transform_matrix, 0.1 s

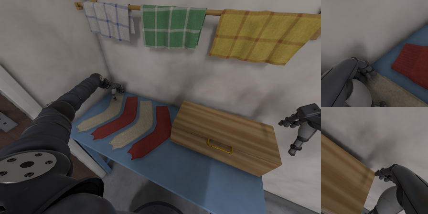R 499 -260 233, 0 0 -100, 100 0 0, 96, tips 15 -12 123, 21 106 124, 4 106 125, -13 107 122, -28 104 102. L 619 602 16, 1 0 -100, -100 -1 -1, 60, tips 15 -9 124, 21 -84 126, 4 -84 125, -12 -85 122, -27 -87 110. Base. Head 25 45. Camera 123 33 588, 64 30 -71, 42 -91 0
right matrix: -0.001 1.000 0.000 0.499 1.000 0.001 0.001 -0.260 0.001 0.000 -1.000 0.233; gripper: 0.096; thumb: 0.015 -0.012 0.123; index: 0.021 0.106 0.124; middle: 0.004 0.106 0.125; ring: -0.013 0.107 0.122; little: -0.028 0.104 0.102
left matrix: 0.009 -1.000 0.010 0.619 -1.000 -0.009 0.002 0.602 -0.002 -0.010 -1.000 0.016; gripper: 0.060; thumb: 0.015 -0.009 0.124; index: 0.021 -0.084 0.126; middle: 0.004 -0.084 0.125; ring: -0.012 -0.085 0.122; little: -0.027 -0.087 0.110
base: 0.000 0.000 0.000
head: 0.435 0.787

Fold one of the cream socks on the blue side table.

right matrix: -0.001 1.000 0.000 0.500 1.000 0.001 0.000 -0.260 0.000 0.000 -1.000 0.233
left matrix: 0.008 -1.000 0.004 0.618 -1.000 -0.008 0.000 0.602 0.000 -0.004 -1.000 0.011; gripper: 0.054; thumb: 0.015 -0.013 0.125; index: 0.021 -0.080 0.126; middle: 0.004 -0.079 0.125; ring: -0.012 -0.080 0.122; little: -0.027 -0.083 0.110
